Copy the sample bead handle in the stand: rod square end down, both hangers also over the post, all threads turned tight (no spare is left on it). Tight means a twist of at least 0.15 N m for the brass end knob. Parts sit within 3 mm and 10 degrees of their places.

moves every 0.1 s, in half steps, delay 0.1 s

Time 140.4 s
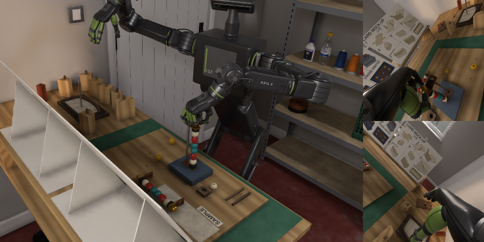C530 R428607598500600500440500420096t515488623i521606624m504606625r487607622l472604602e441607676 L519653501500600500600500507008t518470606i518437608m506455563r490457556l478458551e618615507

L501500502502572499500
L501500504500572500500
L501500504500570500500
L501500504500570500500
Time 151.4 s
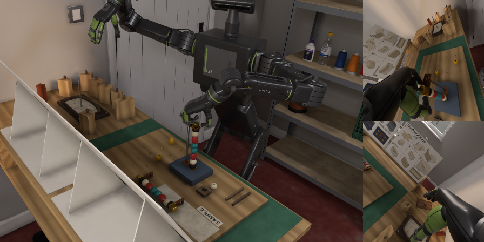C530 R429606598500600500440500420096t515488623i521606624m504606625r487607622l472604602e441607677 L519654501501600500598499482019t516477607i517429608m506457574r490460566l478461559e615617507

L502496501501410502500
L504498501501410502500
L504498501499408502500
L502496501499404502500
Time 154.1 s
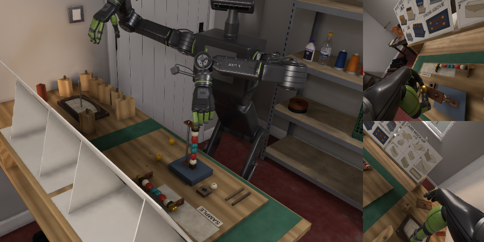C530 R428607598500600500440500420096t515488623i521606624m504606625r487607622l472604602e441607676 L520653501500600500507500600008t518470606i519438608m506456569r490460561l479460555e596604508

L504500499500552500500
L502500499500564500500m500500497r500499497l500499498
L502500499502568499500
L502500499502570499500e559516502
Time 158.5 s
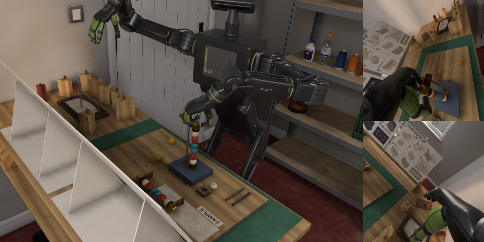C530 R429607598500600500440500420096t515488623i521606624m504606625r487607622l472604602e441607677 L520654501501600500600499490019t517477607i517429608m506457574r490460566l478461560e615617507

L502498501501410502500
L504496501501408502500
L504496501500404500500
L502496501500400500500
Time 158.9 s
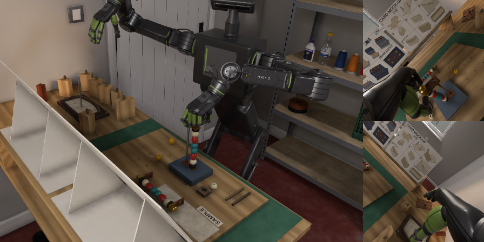C530 R428607598500600500440500420096t515488623i521606624m504606625r487607622l472604602e441607676 L520654501500600501584500554019t517477607i517429608m506457574r490460566l479461560e618612508

L502498501498396501500
L502498501498404501500
L503498503498418501500e426476503
L503498503500436500500
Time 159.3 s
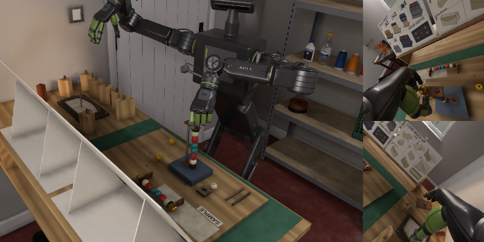C530 R428607598500600500440500420096t515488623i521606624m504606625r487607622l472604602e441607676 L520654501499600500529500596019t517477607i517429608m506457574r490460566l479461560e605607507

L504498505500452500500
L505498503499472498500
L505498503501490498500
hold
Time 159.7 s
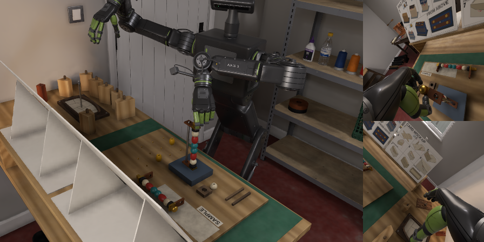C530 R428607598500600500440500420096t515488623i521606624m504606625r487607622l472604602e441607676 L520654502500600500499500600019t517477607i517429608m506457574r490460566l479461560e595605508

L502498501500500500500
hold
Lt500497500i500503500
Lt500495500i500505500
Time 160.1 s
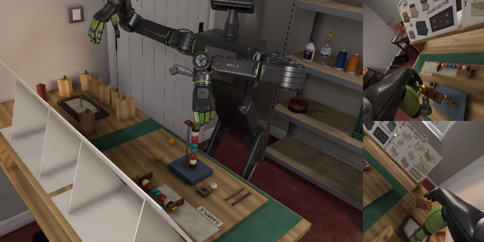C530 R428607598500600500440500420096t515488623i521606624m504606625r487607622l472604602e441607676 L520654502500600500499500600019t517477607i517429608m506457574r490460566l479461560e595604508

Li501505500
L504498499i501505500
Lt501498500i501505500
Li500505500
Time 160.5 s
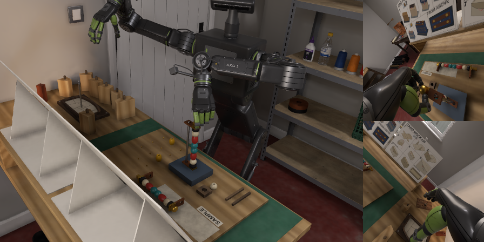C530 R428607598500600500440500420096t515488623i521606624m504606625r487607622l472604602e441607676 L520654502500600500499500600011t517472607i518436608m507457574r490460566l479461560e595604508

Lt500501499i500501499
Lt500497498i501504498m500500499r500500499l500500499
Lt500493496i501507496m500500497r500500497l500500497
Lt500491497i501508496l501500497
Lt500492497i502510496m500500497r500500497
L502498501500508500500t500491497m500500497r500500497l501499497
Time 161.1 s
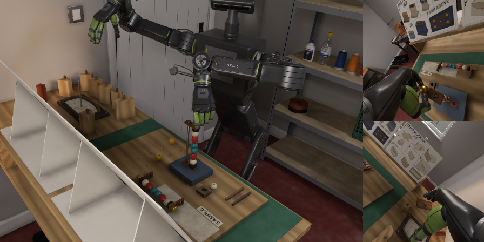C530 R428607598500600500440500420096t515488623i521606624m504606625r487607622l472604602e441607676 L520654502500600500499500600008t518471606i518438608m507457571r490460563l479461557e595604508

L504498499500518500500m500500497
L503500497500530500500m500500497r500500497l500500498
L501500498500542500500i501511495m500500497r500499497l500500498
L502500499500554500500e549508498
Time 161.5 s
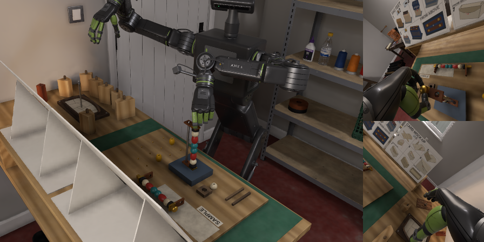C530 R428607598500600500440500420096t515488623i521606624m504606625r487607622l472604602e441607676 L520654501500600500515500599008t517470607i518438608m507457567r490460560l479461554e598605508

L504500499502564499500m500500497r500499498l500499498
L504500499502568499500
L502500499500570500500
L500502500501570502500m500499499r499499499l500499499
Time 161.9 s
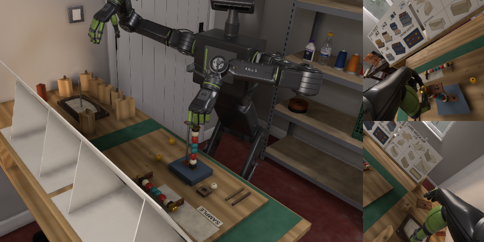C530 R428607598500600500440500420096t515488623i521606624m504606625r487607622l472604602e441607676 L520653501501600500559500581008t517470607i518438608m507457564r491459557l479460552e609608507

L502502499500570500500e538518504
L502500499500570500500
L501500502502570499500m500499499r500498499
L501502502502570499500
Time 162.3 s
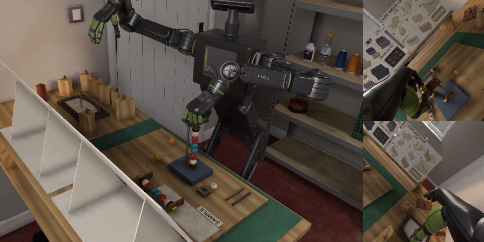C530 R428606598500600500440500420096t515488623i521606624m504606625r487607622l472604602e441607676 L520653501500600500591500541008t517470607i518438608m507456563r490458556l478459551e618612508

L502502501500570500500
L502500501500570500500
L501500502500570500500e473512493
L501500502500570500500
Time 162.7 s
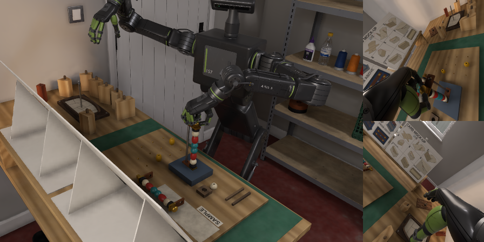C530 R428607598500600500440500420096t515488623i521606624m504606625r487607622l472604602e441607676 L519653501500600500600500491009t517470607i518438608m507455562r490457556l478459551e617617507

L503500503499572498500
L501500504499572498500
L501500502500570500500
L501500502500570500500
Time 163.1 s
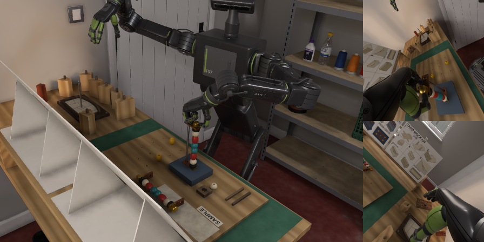C530 R428607598500600500440500420096t515488623i521606624m504606625r487607622l472604602e441607676 L519653501500600500586500448009t517470607i518438608m507455562r490457556l478459551e609619506

L503500503499570498500e431496499
L503500503499570498500
L502498501499570498500
L502498501499564498500
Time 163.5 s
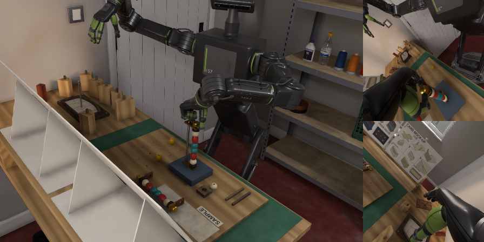C530 R428607598500600500440500420096t515488623i521606624m504606625r487607622l472604602e441607677 L519654501499600501544501410009t517470607i518438608m507455562r490457556l478459551e595620505

L502498501499556498500
L502498501498544501500
L502498499498532501500t500493497i502510495
L504498499499518498500t500497499i501505498
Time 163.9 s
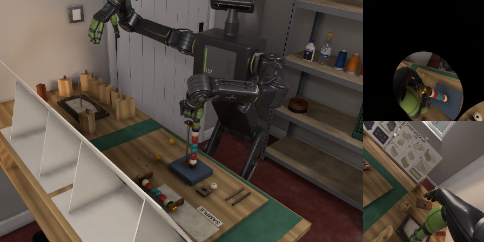C530 R428607598500600500440500420096t515488623i521606624m504606625r487607622l472604602e441607677 L519654502499600500507501400009t517470607i518438608m507455562r490457556l478459551e583619507

L504500501499508498500t500501500i500499500
Lt500503500i500497500
Lt499505501i499496500
Lt499508501i499492499m500501504r500501502l500501502
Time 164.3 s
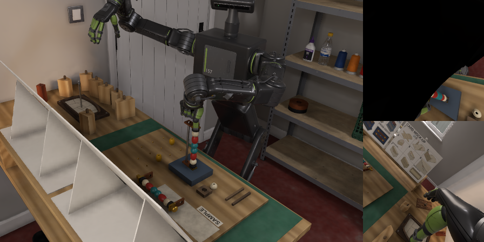C530 R428607598500600500440500420096t515488623i521606624m504606625r487607622l472604602e441607677 L519654501500600500501500400012t517472607i518435609m507455562r490457556l478459551e580619508

Lt499504499i499494499m500501506r500502506l500502505
Lt500501499m500500506r500501504l500501504
Lm500500506r500503504
L502496501501490502500m500500505r500502504l501500502e508492498
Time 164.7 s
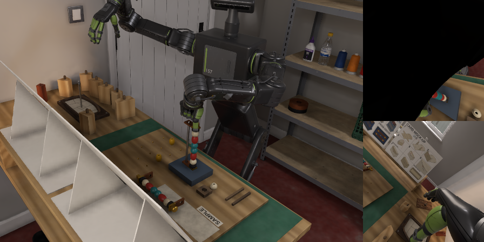C530 R428607598500600500440500420096t515488623i521606624m504606625r487607622l472604602e441607677 L519654501501600500501500400020t516477607i517429608m507456569r490459561l478460555e580619508

L502498501501474502500i500501500m500501504
L504498501500456500500
L504498501500440500500r500500502l500500502
L504498499499420502500r500499502
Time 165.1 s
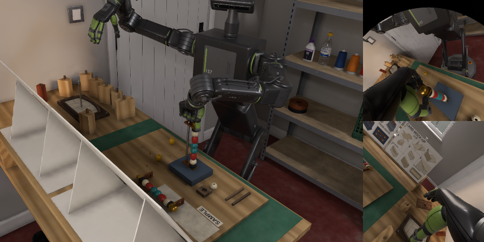C530 R428607598500600500440500420096t515488623i521606624m504606625r487607622l472604602e441607677 L519654502501600500525500403019t517477607i517429608m507457574r490461564l479460557e585619507

L504500499499404502500e598504493
L506498498501396502500m500500501l500500501
L506498498501394502500
L504498501501398502500e577484509
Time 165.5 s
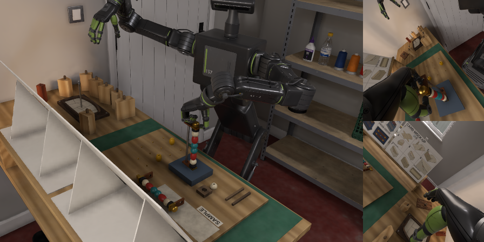C530 R428607598500600500440500420096t515488623i521606624m504606625r487607622l472604602e441608676 L519654501501600500582499442019t517477607i517430608m507457574r490460566l478460559e604620505

L502498501499404502500
L502498499499408502500
L504500501501410502500
L504498501501410502500e506470507
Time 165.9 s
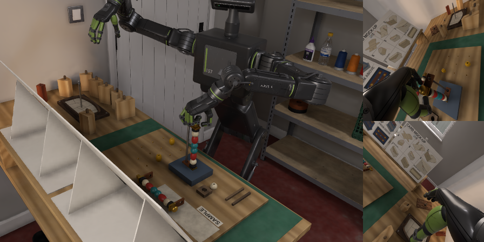C530 R428607598500600500440500420096t515488623i521606624m504606625r487607622l472604602e441607677 L520654501501600500600499509019t517477607i517430608m507457575r490460566l478460559e618616507

L504496501501408502500
L502496501501404502500
L502496501498400501500
L502498501498396501500
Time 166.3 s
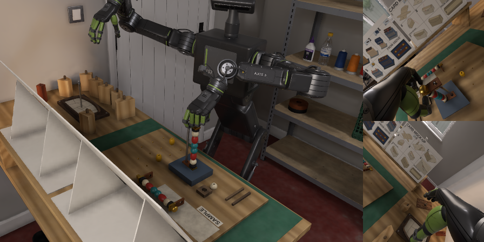C530 R429606598500600500440500420096t515488623i521606624m504606625r487607622l472604602e441607676 L520654501500600501572500570019t517477607i517430608m507457575r490460566l478460559e616610508

L502498501500404500500
L503498503500420500500
L504498505500438500500
L506498505499454498500
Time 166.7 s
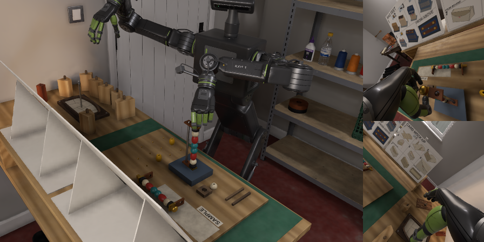C530 R428607598500600500440500420096t515488623i521606624m504606625r487607622l472604602e441607676 L520654501499600500515500599019t517477607i517430608m507457575r490460566l478460559e601605507

L505498503499474498500
hold
hold
Lt501496500i501504500
